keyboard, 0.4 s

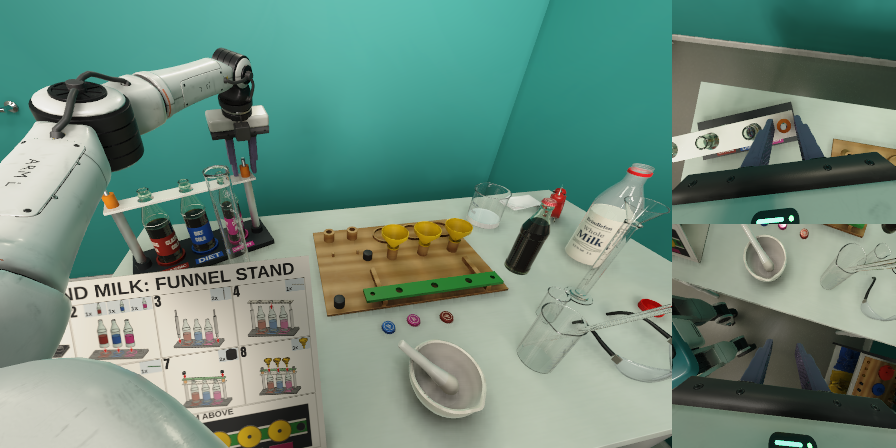R 334 331 49, -6 98 19, 95 0 31, 42. L -246 307 696, -16 94 30, 89 1 46, 37. Base. Head 36 35. Camera 528, 0 57 82, 100 0 0

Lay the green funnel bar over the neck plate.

L> d2 r10 s3
